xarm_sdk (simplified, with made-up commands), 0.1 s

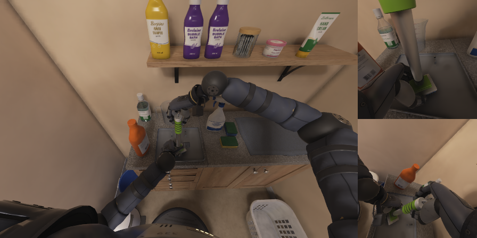R 458 63 1145, 1 1 -100, 22 97 2, 23, tips 16 27 124, 24 64 125, 6 66 125, -10 43 56, -22 42 51. L 457 68 898, 27 -36 -89, -81 -58 -1, 49, tips 15 -15 124, 21 -78 125, 4 -79 126, -12 -78 122, -28 -89 109. Base. Head 8 47. Camera 128 11 1522, 67 10 -74, 14 -99 0
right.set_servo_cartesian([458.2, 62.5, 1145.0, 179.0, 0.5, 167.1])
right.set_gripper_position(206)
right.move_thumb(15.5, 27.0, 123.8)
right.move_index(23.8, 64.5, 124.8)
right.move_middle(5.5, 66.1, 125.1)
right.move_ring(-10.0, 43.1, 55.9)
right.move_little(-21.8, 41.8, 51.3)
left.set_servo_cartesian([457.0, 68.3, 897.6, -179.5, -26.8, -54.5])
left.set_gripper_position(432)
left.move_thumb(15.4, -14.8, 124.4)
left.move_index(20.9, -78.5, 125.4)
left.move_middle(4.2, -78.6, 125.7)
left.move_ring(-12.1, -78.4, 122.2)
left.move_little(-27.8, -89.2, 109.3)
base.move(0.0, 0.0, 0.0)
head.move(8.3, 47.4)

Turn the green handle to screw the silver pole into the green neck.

right.set_servo_cartesian([458.3, 62.4, 1143.0, 179.1, 0.4, 167.2])
right.set_gripper_position(76)
right.move_thumb(17.6, 55.1, 113.7)
right.move_index(21.6, 51.5, 120.4)
right.move_middle(5.3, 50.4, 118.2)
right.move_ring(-10.0, 42.8, 55.8)
right.move_little(-21.4, 41.8, 51.2)
left.set_servo_cartesian([456.9, 67.9, 896.7, -180.0, -27.0, -54.2])
left.set_gripper_position(304)
left.move_thumb(18.4, -50.5, 114.3)
left.move_index(20.1, -56.7, 120.5)
left.move_middle(4.7, -64.9, 122.4)
left.move_ring(-13.0, -71.7, 122.0)
left.move_little(-27.8, -89.1, 109.4)
